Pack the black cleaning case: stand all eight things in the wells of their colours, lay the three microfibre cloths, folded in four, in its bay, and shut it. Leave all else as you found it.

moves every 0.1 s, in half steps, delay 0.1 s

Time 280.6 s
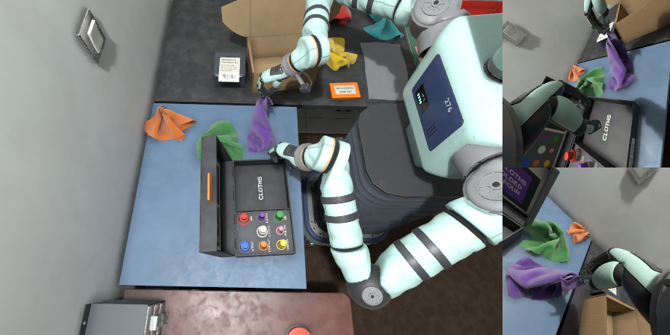C567 R515675382500600500402500518000t512543603i518553605m504548603e560634450 L524676324500600500582500443030t513482604i517440605m504440606e564659245

R500478492
R500474489
R501472487
R501472487
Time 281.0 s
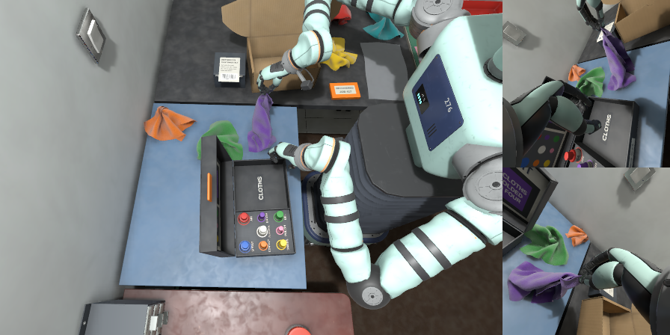C567 R514669380500600500402500518000t512543603i518553605m504548603e558631449 L524676324500600500582500443030t513482604i517440605m504440606e564659245

R501472487
R500470489
R500470489
R500472489
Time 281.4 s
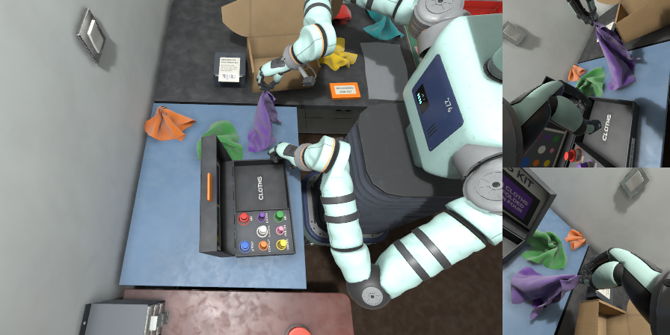C567 R514663378500600500402500518000t512542603i518553605m504548603e556626447 L524676324500600500582500443030t513482604i517440605m504440606e564659245

R501472487
R501472487
R501476490
R501482493
